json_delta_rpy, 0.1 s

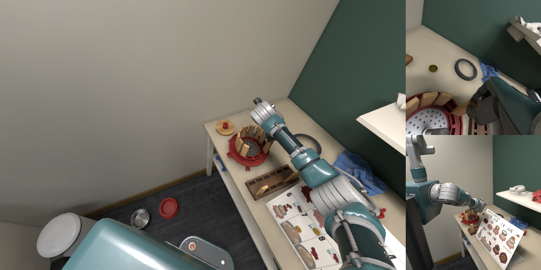R 637 -108 166, 1 -2 -100, 48 -88 2, 0, tips 15 34 124, 16 53 126, 6 45 63, -10 42 56, -21 41 51. Base. Camera 123 26 762, 55 23 -80, 39 -92 0

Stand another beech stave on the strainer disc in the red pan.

{"arm": {"position": {"x": 6.3, "y": 1.9, "z": -0.4}, "rotation": {"roll": 0.3, "pitch": 0.4, "yaw": -3.1}}}
